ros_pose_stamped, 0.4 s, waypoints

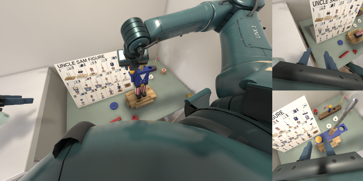R 421 -191 301, 50 -18 -85, -34 -94 -1, 39. L 466 253 283, 44 -37 -82, -65 -76 0, 45. Base. Head -29 52. Camera 95 -36 574, 54 -30 -78, -48 -88 0
right_pose: {position: {x: 0.4210, y: -0.1915, z: 0.3014}, orientation: {x: 0.947, y: -0.168, z: 0.272, w: 0.045}}
right_gripper: {position: 0.0386}
left_pose: {position: {x: 0.4658, y: 0.2528, z: 0.2831}, orientation: {x: 0.895, y: -0.330, z: 0.282, w: 0.102}}
left_gripper: {position: 0.0448}
base: {forward: 0.0000, left: 0.0000, turn_left: 0.000}
head: {pan: -0.500, tilt: 0.901}

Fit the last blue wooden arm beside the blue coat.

right_pose: {position: {x: 0.4752, y: -0.1734, z: 0.3294}, orientation: {x: 0.925, y: -0.248, z: 0.278, w: 0.072}}
right_gripper: {position: 0.0476}
left_pose: {position: {x: 0.4661, y: 0.2529, z: 0.2831}, orientation: {x: 0.895, y: -0.330, z: 0.282, w: 0.102}}
base: {forward: 0.0000, left: -0.0001, turn_left: 0.000}
